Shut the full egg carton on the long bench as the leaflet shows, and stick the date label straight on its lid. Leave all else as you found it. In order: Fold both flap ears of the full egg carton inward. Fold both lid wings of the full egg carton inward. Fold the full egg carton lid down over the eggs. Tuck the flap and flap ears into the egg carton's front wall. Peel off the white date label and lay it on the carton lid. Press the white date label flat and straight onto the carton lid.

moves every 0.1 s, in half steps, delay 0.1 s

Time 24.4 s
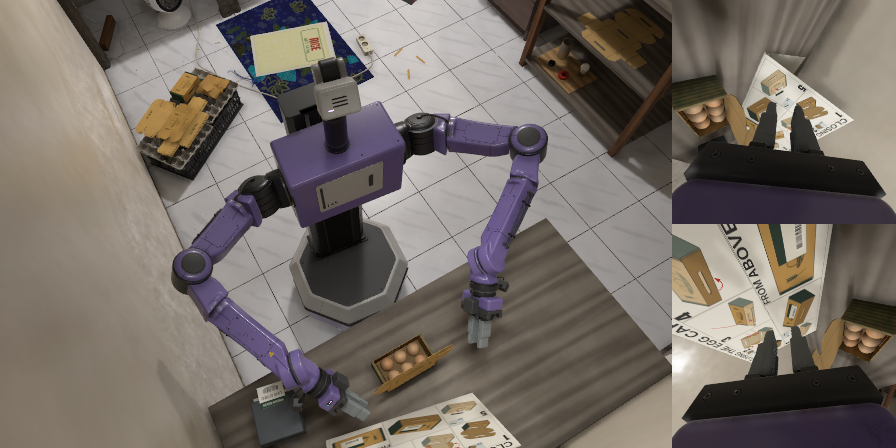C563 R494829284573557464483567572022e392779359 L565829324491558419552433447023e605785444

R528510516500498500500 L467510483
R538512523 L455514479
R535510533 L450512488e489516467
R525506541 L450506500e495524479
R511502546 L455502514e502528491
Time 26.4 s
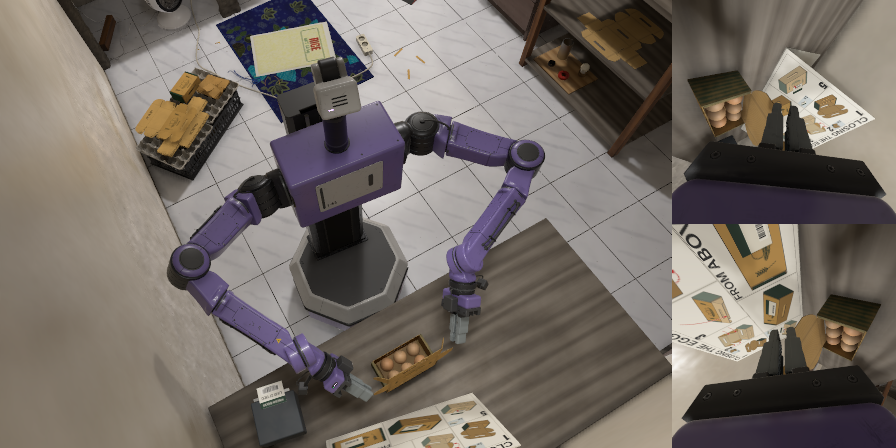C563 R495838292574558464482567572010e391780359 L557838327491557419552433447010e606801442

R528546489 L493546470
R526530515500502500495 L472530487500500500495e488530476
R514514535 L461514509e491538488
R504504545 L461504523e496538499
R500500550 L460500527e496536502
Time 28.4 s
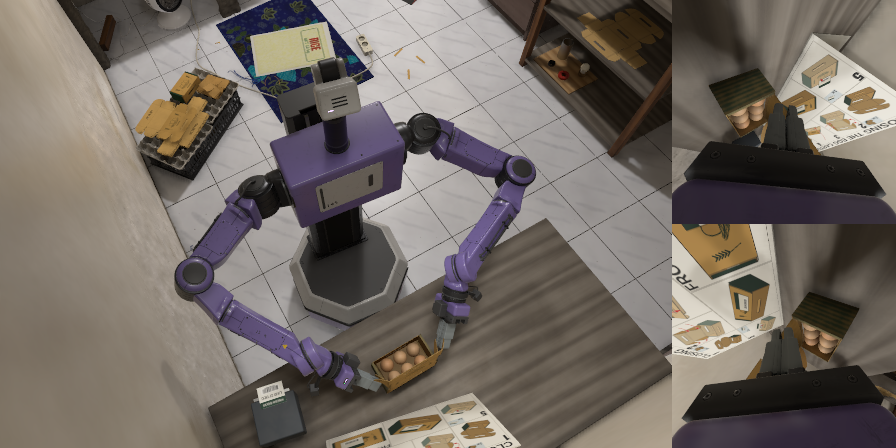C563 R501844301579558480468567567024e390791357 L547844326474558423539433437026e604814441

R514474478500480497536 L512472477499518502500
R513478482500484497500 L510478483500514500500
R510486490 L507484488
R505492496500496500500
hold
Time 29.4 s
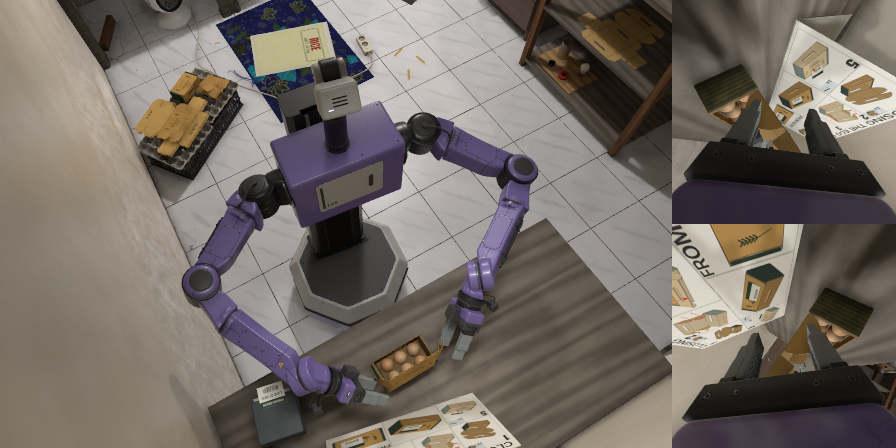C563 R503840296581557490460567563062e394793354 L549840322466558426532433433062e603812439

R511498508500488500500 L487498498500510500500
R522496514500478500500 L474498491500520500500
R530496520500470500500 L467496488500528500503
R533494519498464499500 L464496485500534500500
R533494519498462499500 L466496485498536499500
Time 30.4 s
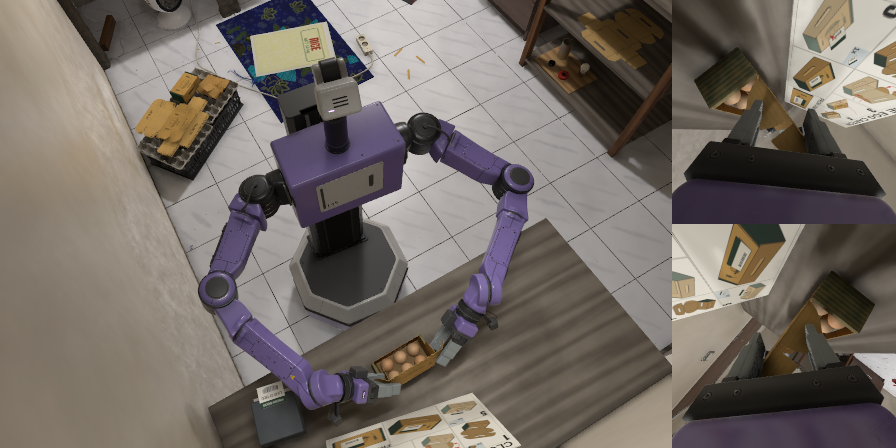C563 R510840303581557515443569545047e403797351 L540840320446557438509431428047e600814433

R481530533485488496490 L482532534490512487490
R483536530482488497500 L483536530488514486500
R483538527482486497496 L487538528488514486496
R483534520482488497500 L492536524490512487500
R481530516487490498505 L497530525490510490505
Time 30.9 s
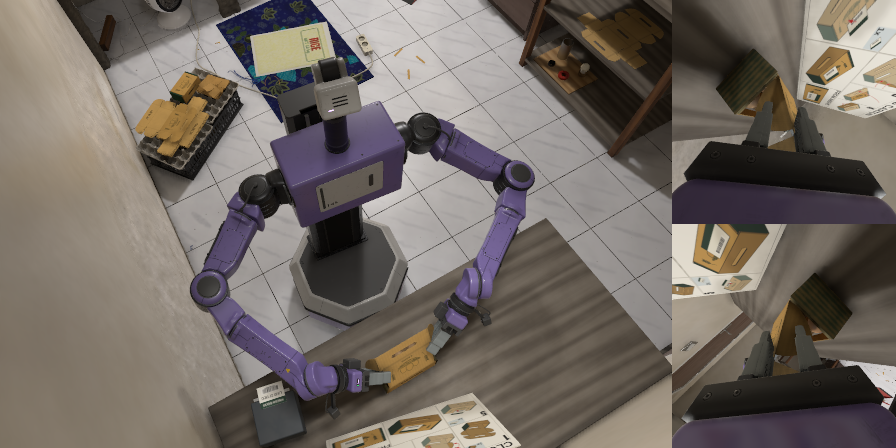C563 R506847309581557515441575531033e397800353 L536847327446557439496425434033e602816437

R481524509488492499500 L502524521492508491500
R481524506488492499512 L506524519492508491507
R486528502484488498500 L505530514490512487500
R493538502478484496500 L504538508487516483500
R500544500474482495500 L503544500484518481500
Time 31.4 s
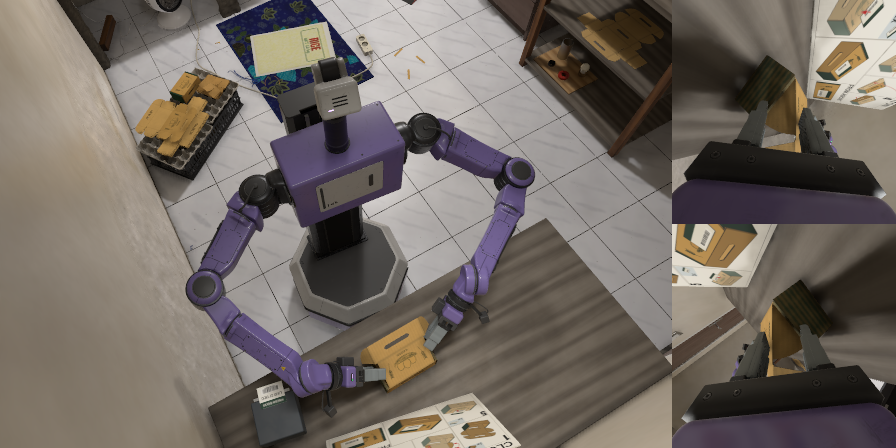C563 R502852311580557515441578519045e394803354 L537853331446557439486422440045e603818440

R505542496476482495500 L502544494484516481500
R502524497487490498500 L501526496490510490500
R498500499500500500503 L500500500498500499503
R494474501513510502500 L504472505509490512500
R488456499524518505500 L507454510517482517500
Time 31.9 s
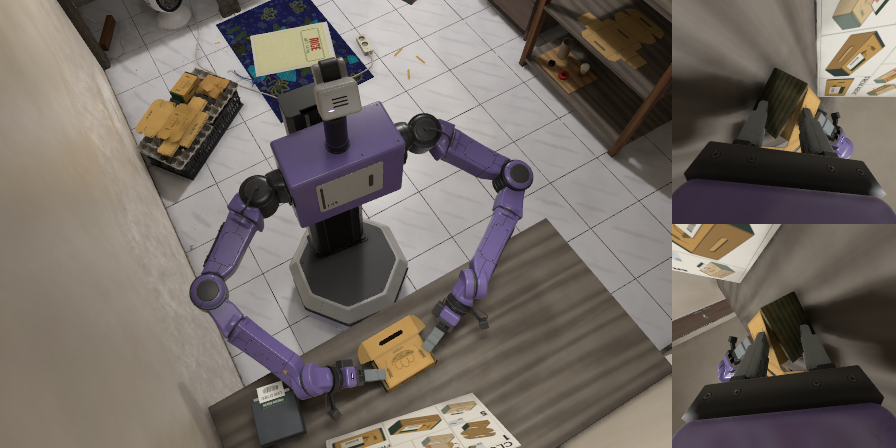C563 R502858311581557515441581506048e395805354 L537858330446557439475419447048e602819440

R480450490526518505500 L520448513517480520500
R469452482522516504493 L533452517515484516492
R458452479512506501500 L539452524506494509500
R454448486500496497495 L536448532497504500493
R454440501486486495500 L523440539489514492500
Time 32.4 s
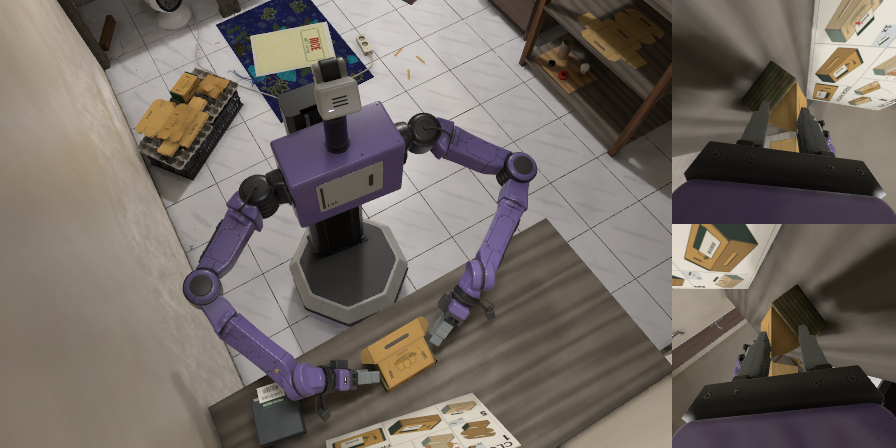C563 R497848308581557515441577523036e391800356 L542848334446557438490423438036e606814446

R458436516480480493500 L508438543485520486500
R469442522480480493500 L497444538485520486500
R479458519485484494500 L494458528486516489500
R489476512491490496500 L495476516
hold
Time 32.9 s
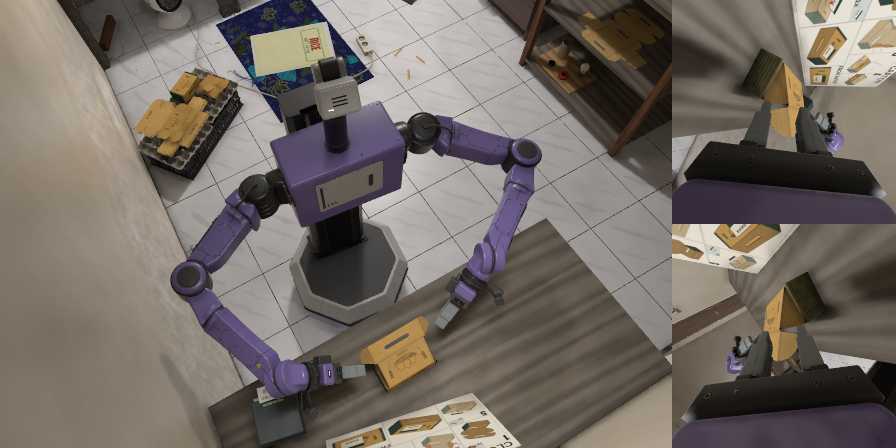C563 R489837311581555518443582507036e385798359 L544837342443555439476418447036e608810452

R499496502
hold
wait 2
R508500503 L492500497e498506493
R516500509 L483500493e495510486
R524504518 L471502489
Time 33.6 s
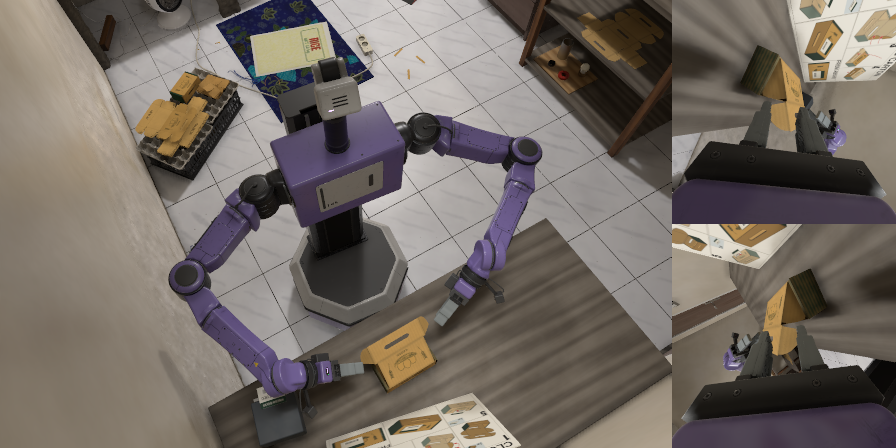C563 R489836311581555519443582505036e385798359 L543836342443555439476418449036e608811452

R529506524 L464506488
R530512530 L460512490
R526516529 L462516494
R520520527 L466518499
R514520525497498500503 L470520500498502499503
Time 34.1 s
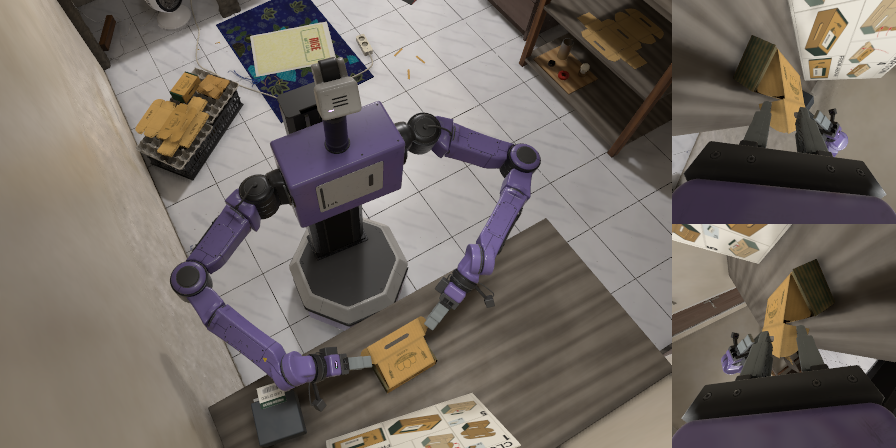C563 R495838316581555519443582505036e386798359 L536838340443555439476418449036e606813447

R511522523494496498500 L475522504496504495500
R506524522490494497500 L479524505493506492500
R503528520485490496500 L484526508490510490500
R500530517482486497500 L486530509487512488500
R497534518479482495500 L486534512485516484500
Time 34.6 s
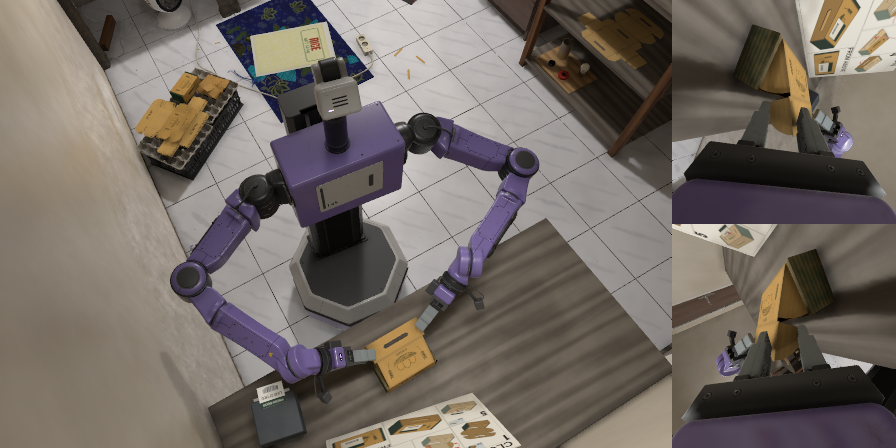C563 R497843321581555518444583498039e385800359 L531843340443555439470417453039e606814446

R495538516476480495500 L488538513483520483500
R494538518475478494500 L488540513481522481500
R494540518472478494500 L490540513480524480500
R495538516473478493500 L489540512480522480500
R498538513473478493500 L490536510480522480500
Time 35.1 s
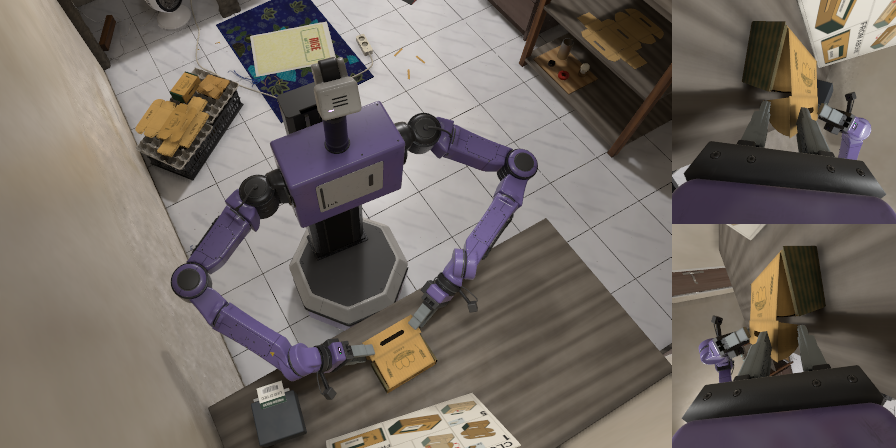C563 R496851324581555521450583475039e384803360 L528851343441555441453417470039e606816447

R500534510475478494500 L491534506481520481500
R501532508476480495500 L492530504483520483500
R502528507479482495500 L493528502484518485500
R501526506481484496500 L496526502485516486500
R501520506484488495500 L496522502488512489500
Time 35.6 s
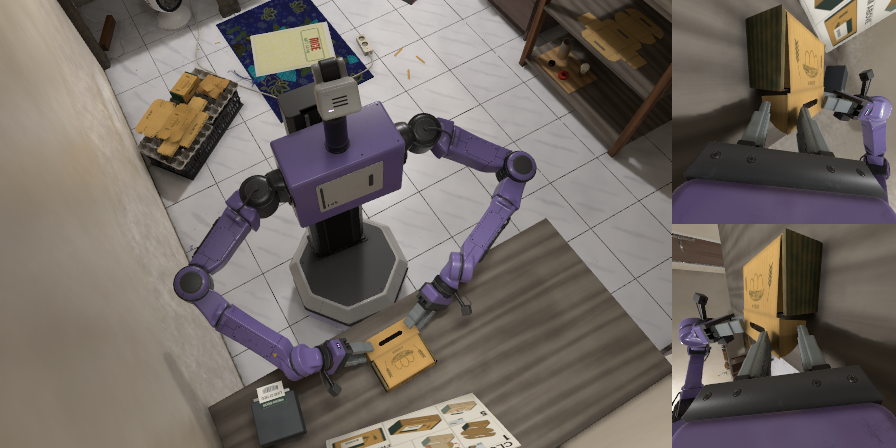C563 R496858326580555523459579454039e385806360 L527858344440555442439421488039e605818446

R500516503488492496500 L497516500492508491500
hold
hold
L500500500500502500500
hold
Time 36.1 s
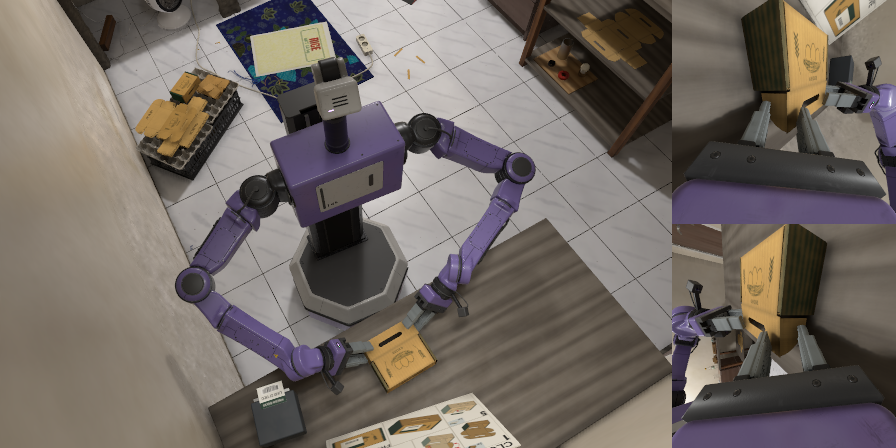C563 R496860327580555523463576447039e385807360 L526860344440555442435424495039e605819446

hold
hold
hold
R503502500 L501502498
R504506498 L504506495
R505508496 L503508492
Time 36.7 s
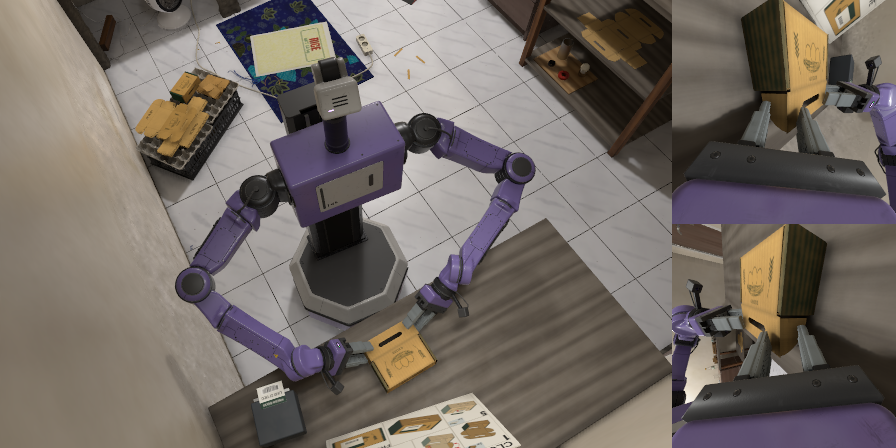C563 R496861327580555523463576447039e385807360 L526861344439555443435424495039e604819446

R506510495 L503510492
L502506494
R504506498502500497500 L502504497
R503504500504500491500
R503506500507500488500 L501504498499500502500
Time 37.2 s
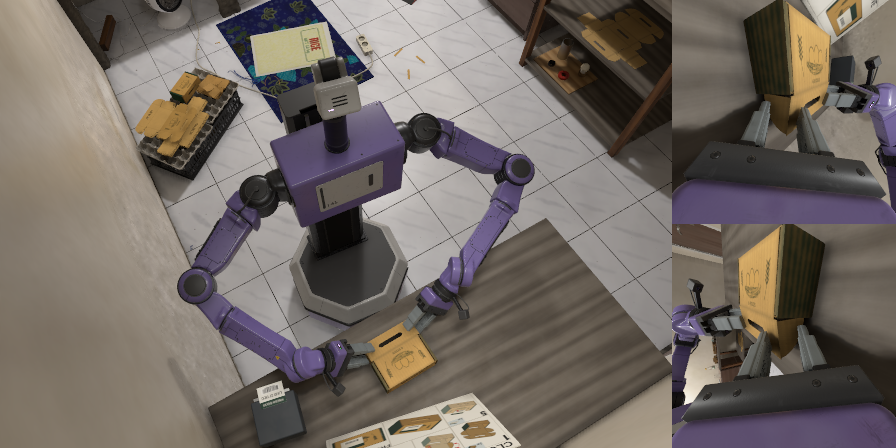C563 R497862326581553524465578448039e386809359 L527862343439555443435424495039e604819445

R503504500507500488500 L501504498494500508500
R504504498504502491500 L500504497491500516500
R504504498504502491500 L500504497490500517500
R503504500503502492500 L500504497491500516500
R503502500505500494500
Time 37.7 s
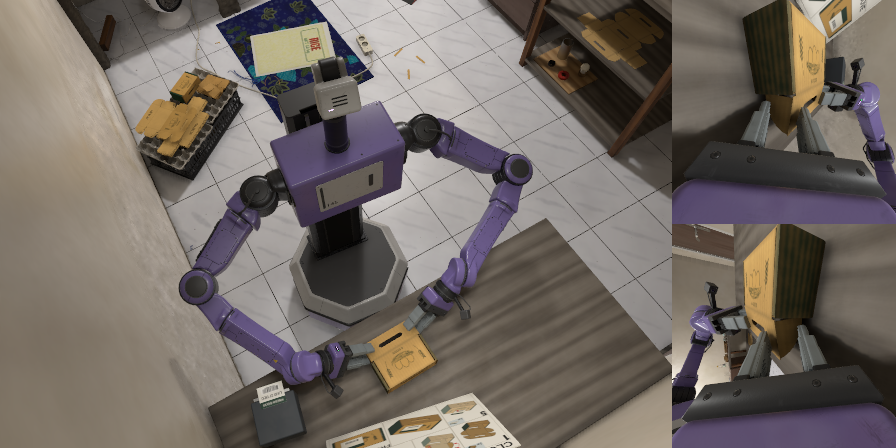C563 R497862326585546526471582451039e386812360 L527862343434546441442418500039e604823448

R503502500502500497500
hold
hold
R500500500 L500500500
R500498500 L502498501
R498498499
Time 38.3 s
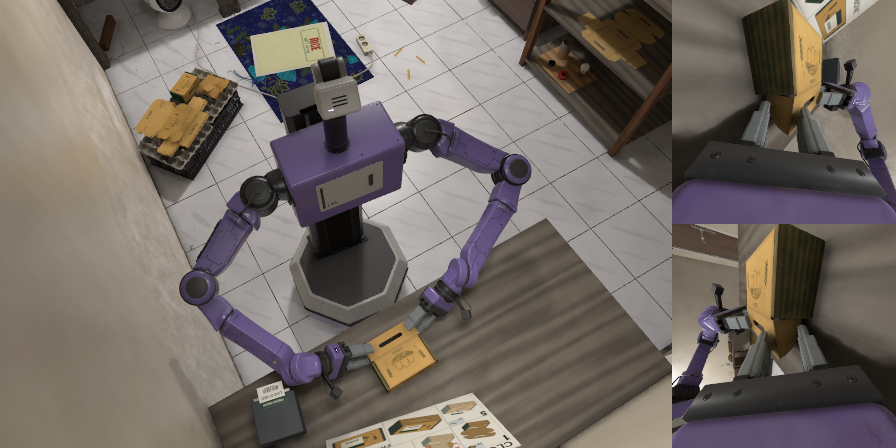C563 R497862326586544526472583452039e386812360 L527862343434545440444417500039e604824448

R498498499 L502498501
L502498501
hold
hold
hold
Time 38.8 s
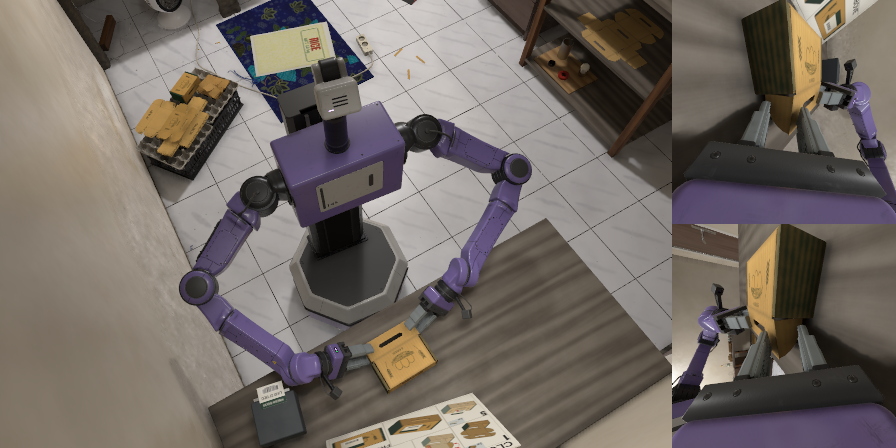C563 R497862326586544526472583452039e386812360 L527862343434545440444417500039e604824449

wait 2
L498500499
hold
R500502500 L498502499
R500504500 L500504500
R498504499
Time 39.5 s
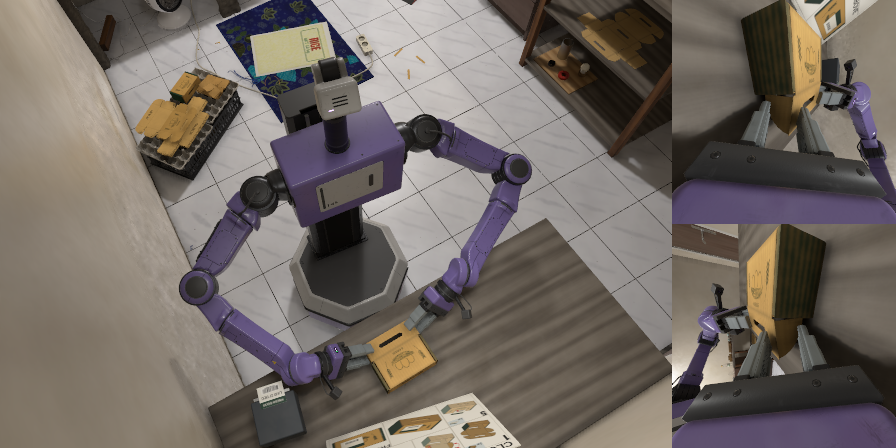C563 R497862326586544526472583452039e386812360 L527862343434545440444417501039e604824448

R498506499 L500506500
L500506500
R500506500
hold
hold
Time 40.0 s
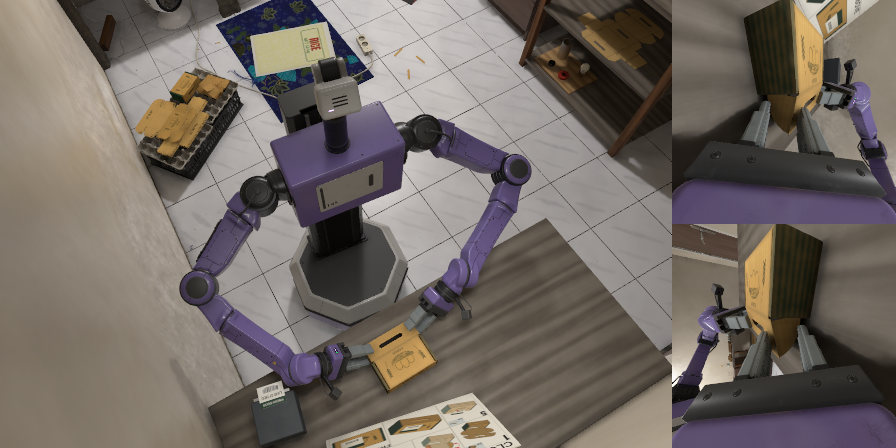C563 R497863326586544526472583452039e386812360 L527863343434545440444417500039e604824448

hold
R500498500496498505500 L503498500501500496500
R501498496491498508496 L506496499503502490493
R500496493485496514500 L510490497505502484500
R500496490481498516500 L515482496507502480490
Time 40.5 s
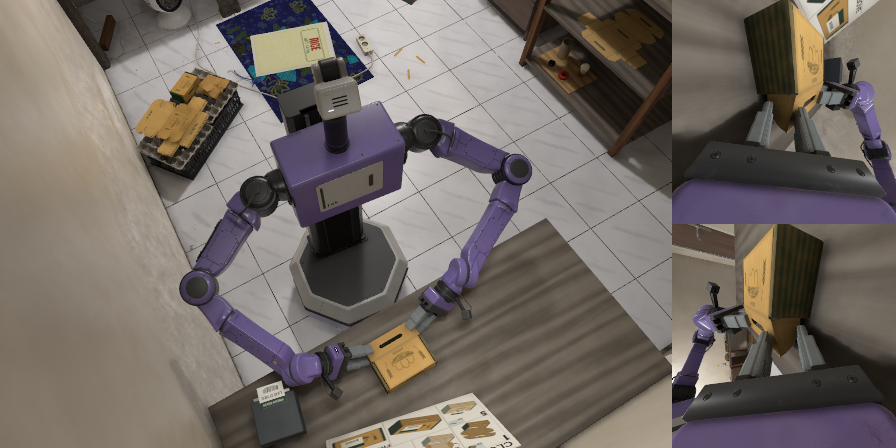C563 R497863325584548525469580449035e386811359 L528862343435548441440420500032e604822448

R500494490476500515500 L520464490506500482500
R500494493474502511500 L524450481507496488487
R502494494472504507500 L522438464508490496500
R500494497469504505500 L514436444510484503490
R501494498468506503500 L504444424512482507500
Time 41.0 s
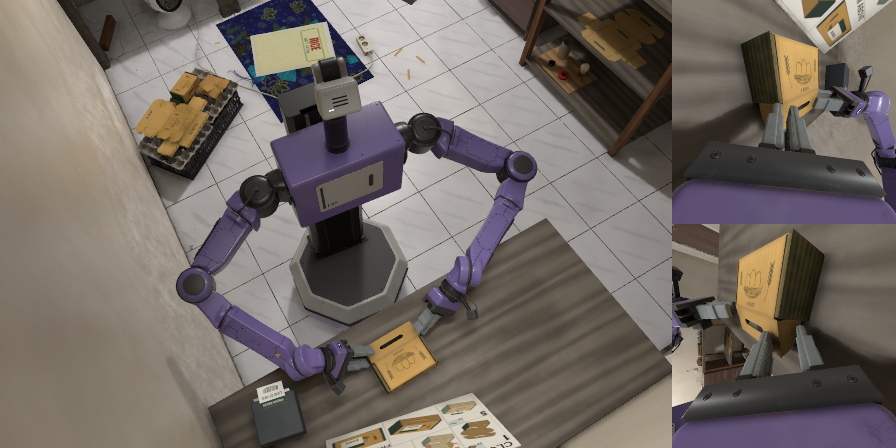C563 R497861324580558514463567436035e385807360 L532852338442556441435425493000e605815443

R501494498467504501500 L491458411511482506500e468492426
R501496498472504501500 L469478410509486504500
R500496497474502501500 L450494413
R500496497476504502500 L435508417
R500496497479504502500 L429516420
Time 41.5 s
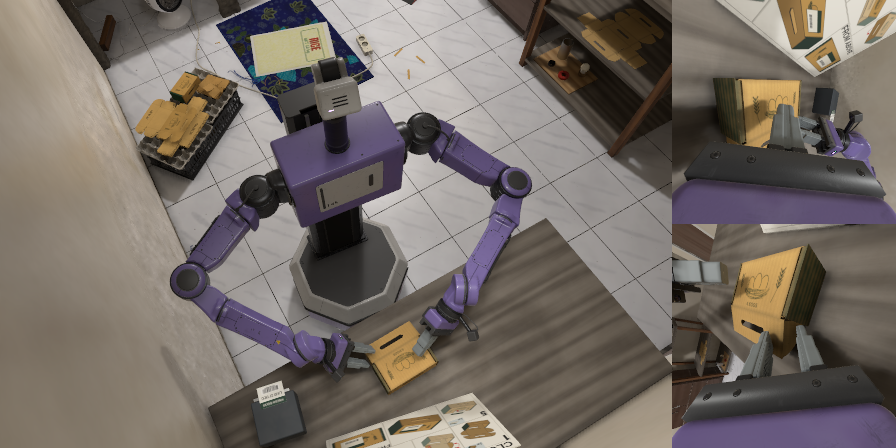C563 R497860323580561500460552424035e382804362 L526848320445558440438423483000e596814426

R501496498479504502500 L434522431497498500500
R500496500477502501500 L444528444
R500496500474502501500 L461532461
R500496500473502503500 L478532476
R500496500470504503500 L488528489
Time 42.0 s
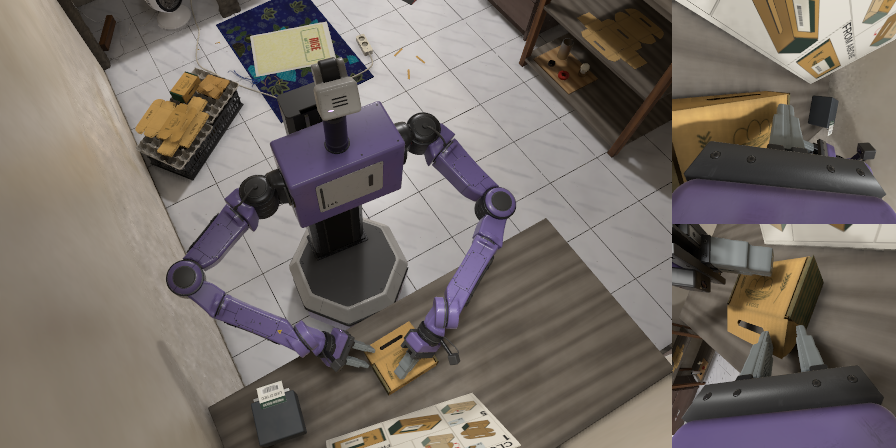C563 R497860323579560487458538417035e380802363 L515853308445557439439423483000e585817415

R501498498466504502500 L494522495
R501502498462504501500
R501506496459504502500 L495514496
R502514491459506502500
R502518487462506501500
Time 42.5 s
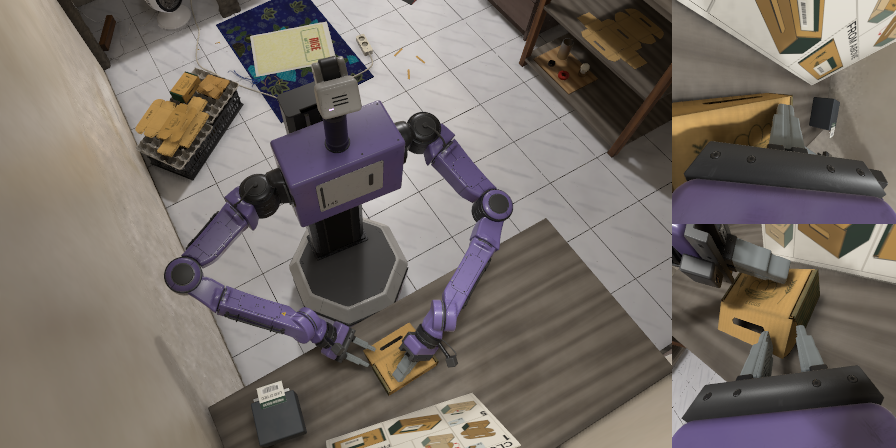C563 R497860323577555469455514412035e379803364 L514854308445557439439423483000e584818415

R503522482470506500500
R505522479480504500500
R508524476
R510524473494500501500
R512522474
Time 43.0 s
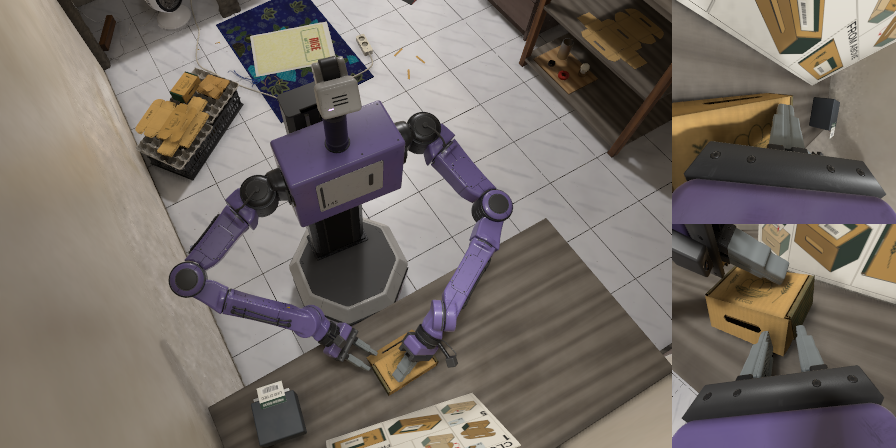C563 R498864320577550460453501412035e380810364 L514854308445557438439423483000e584818415

R512520474
R508516479
R507510483
hold
R503504490 L494512501
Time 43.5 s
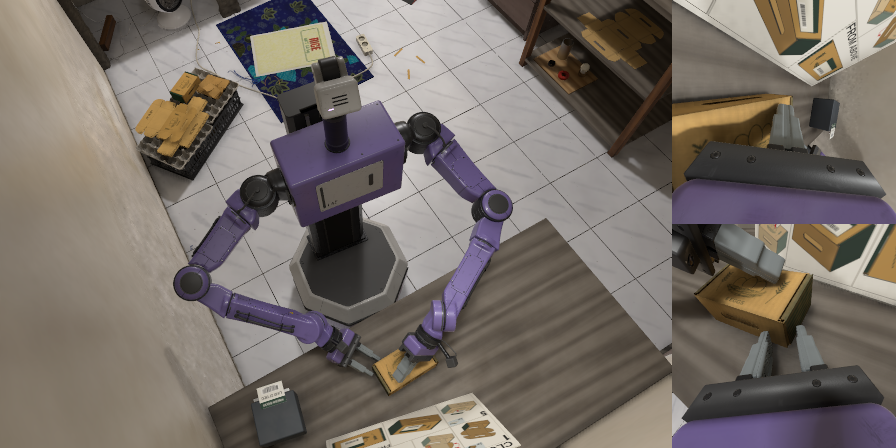C563 R500866317577550460454500411035e382811362 L514854307445556438439423484000e584818415

hold
hold
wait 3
L496514502
R501502488
R501502486
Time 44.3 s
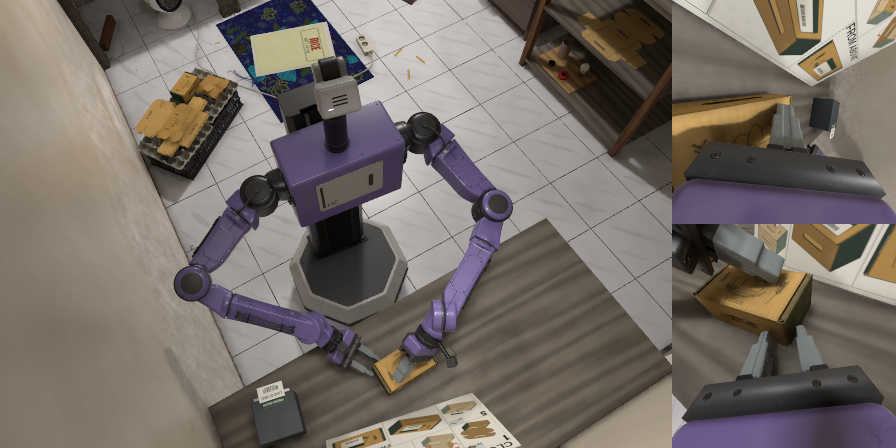C563 R500866317577550460454500411035e382811362 L514854307445556438439423484000e584818415

R500502483500500500500
R501502481
L496516502
L496516502
hold
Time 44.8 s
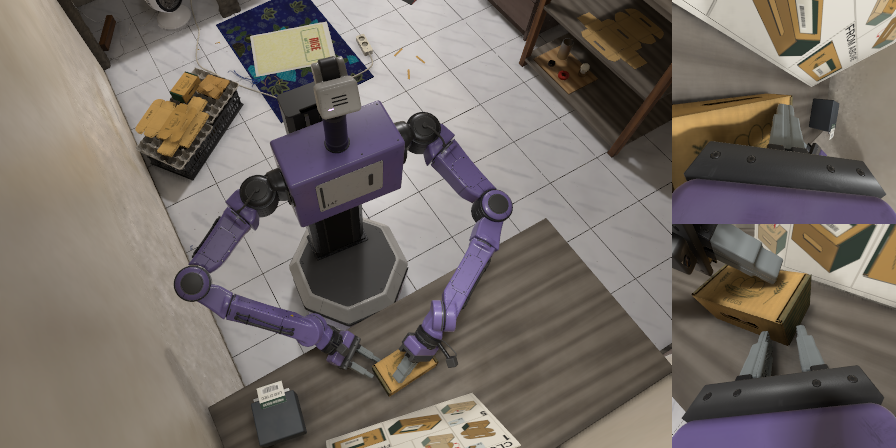C563 R500866316578550461455500411036e383810362 L515854307446556437439423484000e584818415

hold
R493494492504506498500 L495508504
R482484497509510494500 L496498505
R465468504516516485500 L501486508
R448458509523520479500 L511474516
R431452509526522475500 L531466528
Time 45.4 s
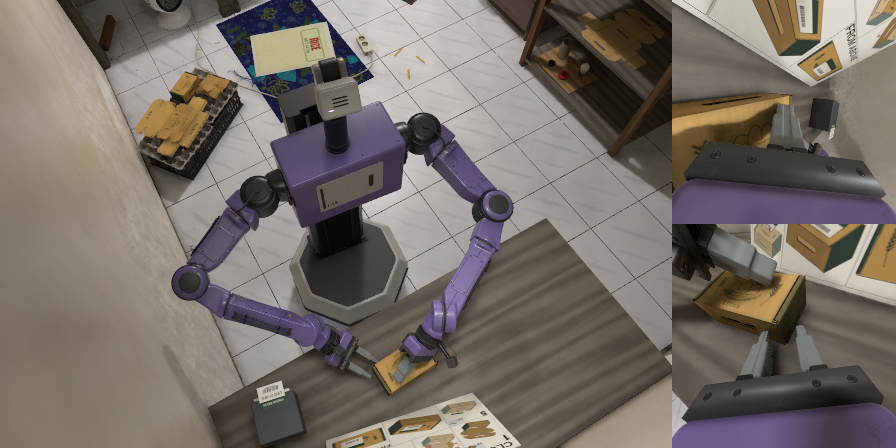C563 R497863316578548460451508413035e378809366 L515853307445557439439423483000e585817415

R422452502530524473500 L552464541
R416454493531524471500 L568470550500498500500
R415456487533524469497 L572476554
R414458486531524471497 L574478555
R415458487531524471500 L571478555503498500500
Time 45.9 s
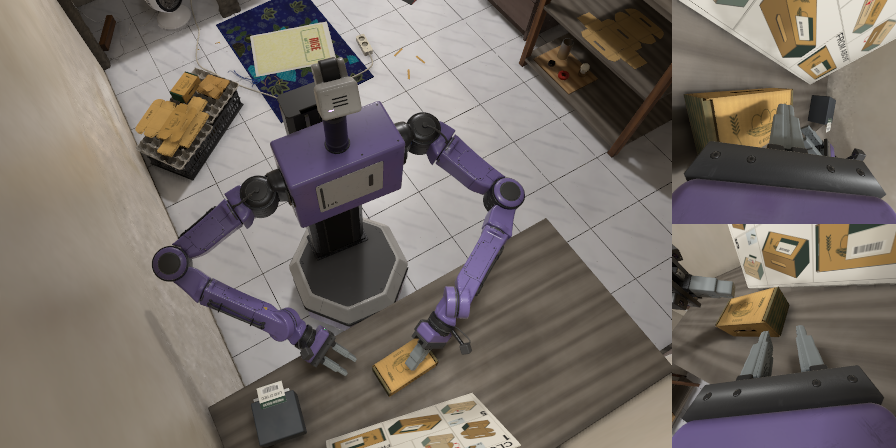C563 R480854316580542456441536428032e365804379 L526847316446557438439423482000e596814426

R421462489529522474500 L568478550
R428466489527520477500 L561480545
R432470487524518478500 L555484540500500500500
R428472486526520475500 L550486537
R419474485529522471500 L543488532
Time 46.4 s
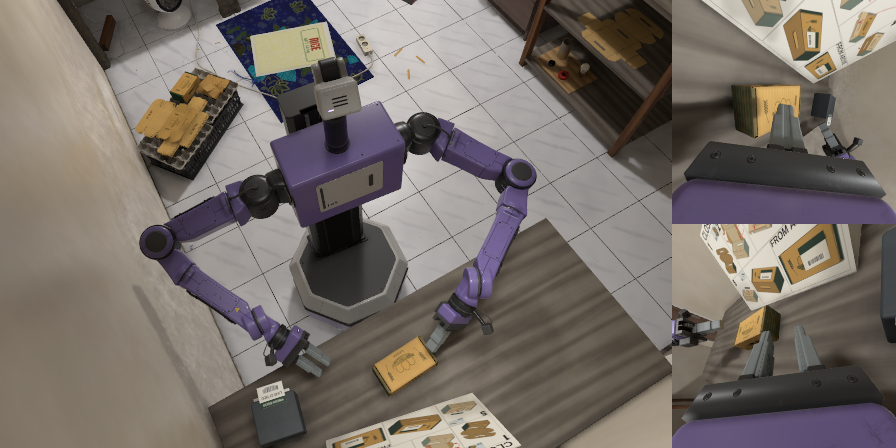C563 R464846313579537452440560447032e357802392 L539843326447558438439423481000e603811438

R412480487533524469500 L529490521
R412486487533524469500 L513494512500500500500
R412494487533524469500
R412496485531524471500e489518559
R411498486531524471500e491514556
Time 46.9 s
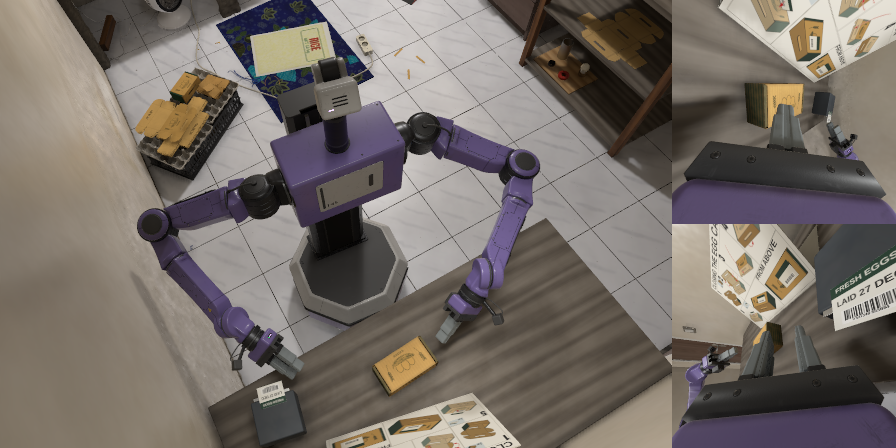C563 R446843310578532446448581473032e353807406 L544841330447557438439423481000e605811442

R409496485531524471500e493508550
R411496486531524471500
R415496487530524473500
R431498489525520479500e499512532
R449500492519514484500
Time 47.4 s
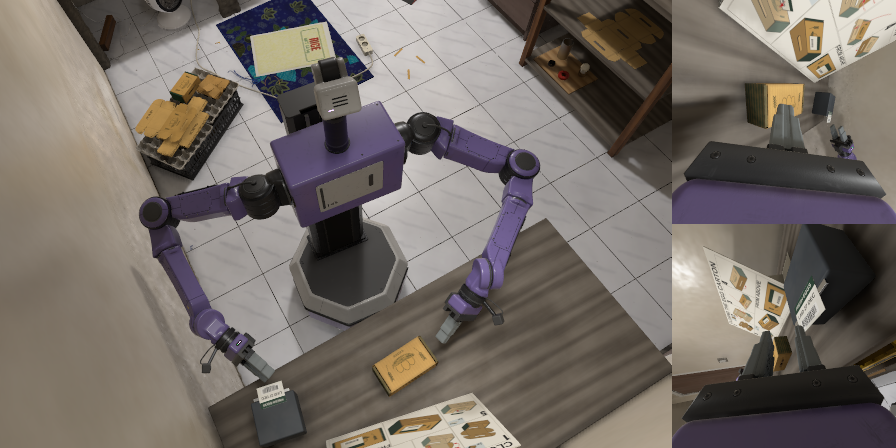C563 R427842307574530440464593501032e352808415 L544841330447557438439423481000e605811442

R471500496510508490500
R487500498
hold
hold
hold
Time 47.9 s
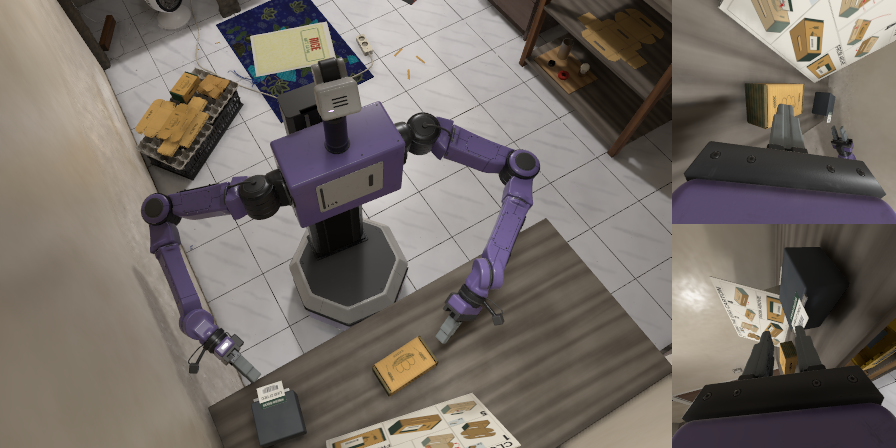C563 R422842306573529438469595509032e352810417 L544841330447557438439423481000e605811442

R503506500505502496500
R504514498510504493500
R508526496519508484500
R510534493524512481497e504514485
R514538491527512477500e505522484
R517534487524512478500e506524482
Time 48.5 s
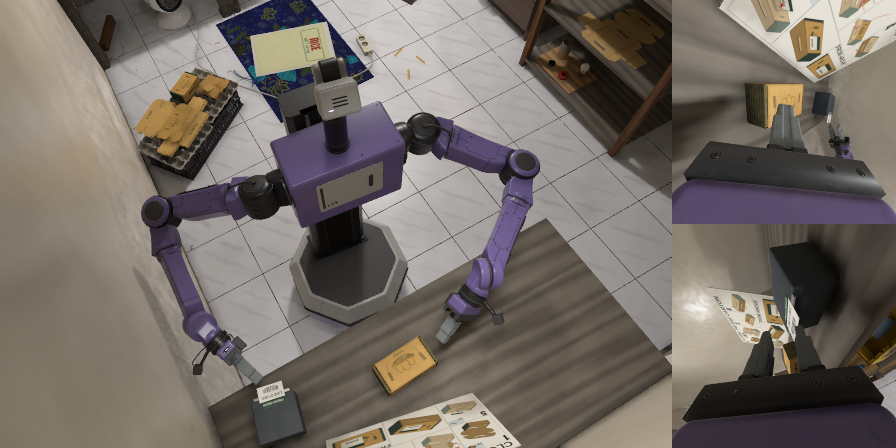C563 R424847305572530438480595523029e353812415 L544841330447557438439423481000e605811442

R522528484517508483500e506520475
R525520479513506490500e506516472
R523512479
R519508484505502496500
R512504491
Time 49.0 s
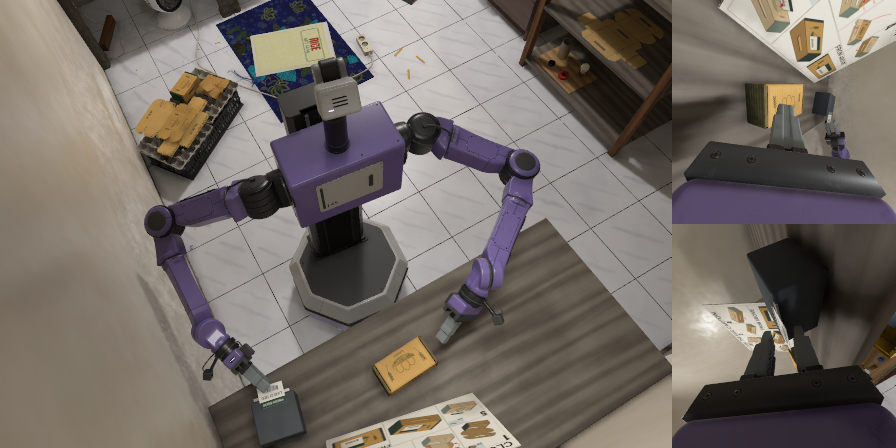C563 R428851301572530438489594532029e354815410 L544841330447558438439423481000e605811442

hold
hold
R500500500
hold
hold
R500500500500500500480
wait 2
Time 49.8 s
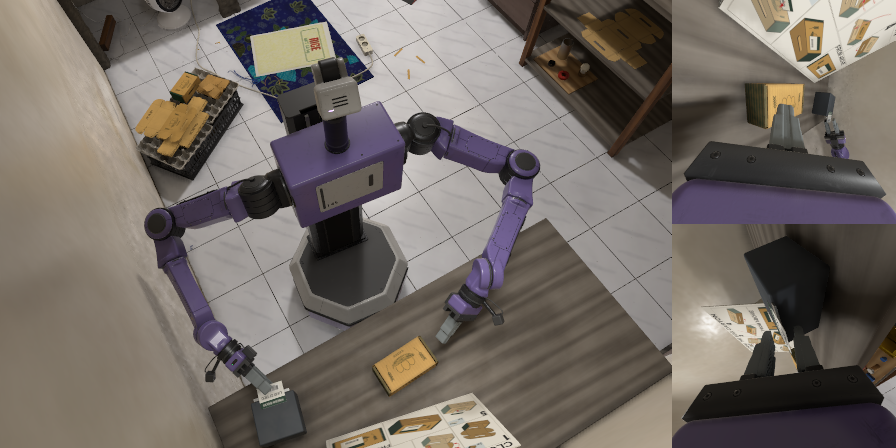C563 R429852301572529438490594533008e354815409 L544841330447557438439423481000e605811442

hold
R500500500499500502492
hold
hold
hold
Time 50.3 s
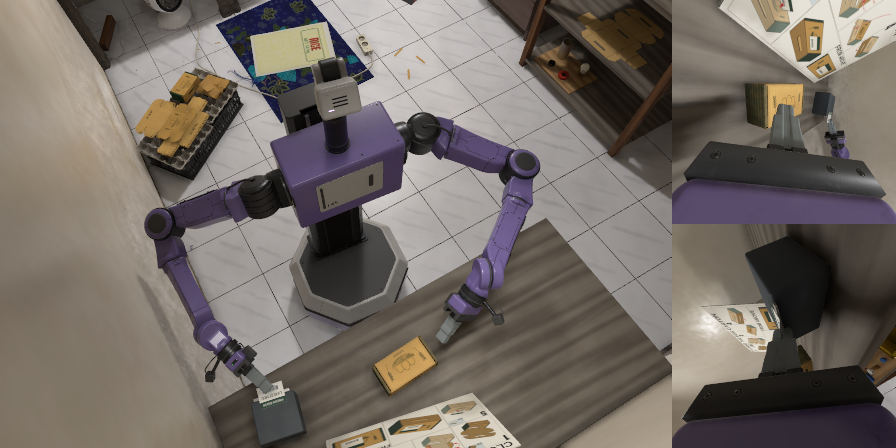C563 R429851301572529437490594532001e354815409 L544841330447557438439423481000e605811442

hold
hold
R499500502500500507500
R499498502496500522500
R499496502496500519500
R499494502500500500500
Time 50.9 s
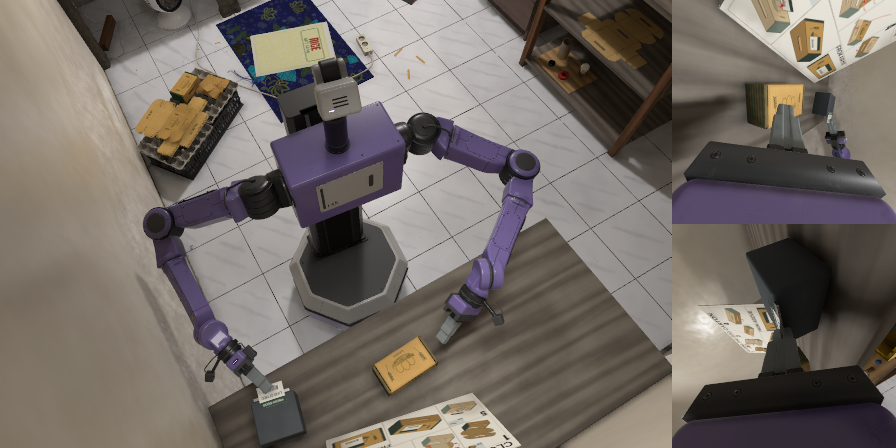C563 R429852301570534437483593531001e354811408 L544841330447557438439423481000e605811442

R499490502505500484500
R499484502
R500488500
R503490500500500497500
hold
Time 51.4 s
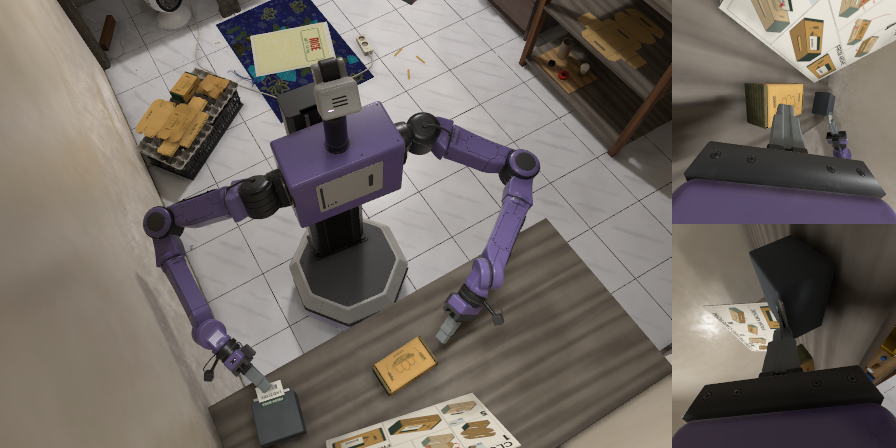C563 R429849301572530438490594533000e354814409 L544841330447557438439423481000e605811442

hold
hold
hold
R503492500
R510484500
